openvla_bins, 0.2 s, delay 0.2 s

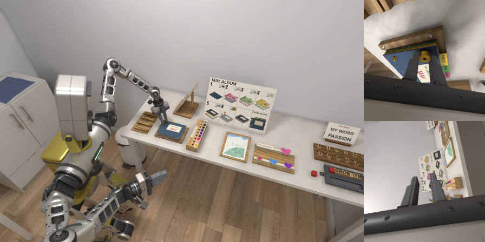R -78 240 964, 86 -31 39, 2 80 60, 23. L -117 -1 1455, 23 85 47, 77 -46 44, 21. Base. Camera 1079, -2 -71 -70

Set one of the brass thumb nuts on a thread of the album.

128 128 128 128 128 128 53 128 128 128 128 128 128 0 128 128 128
